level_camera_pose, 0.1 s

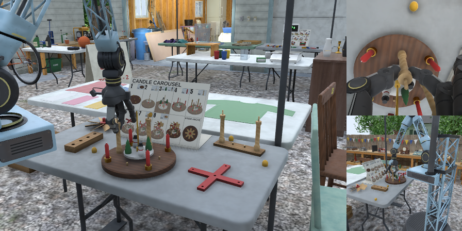R -231 438 1247, 1 100 6, 28 -6 96, 10, tips 0 -18 174, 30 103 174, 0 16 176, -30 95 176. Base. Camera 578, 0 30 95, 100 1 0
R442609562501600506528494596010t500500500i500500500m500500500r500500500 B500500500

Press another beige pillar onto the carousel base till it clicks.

R442609562501600506528494596000t500524489i500506496m500463480
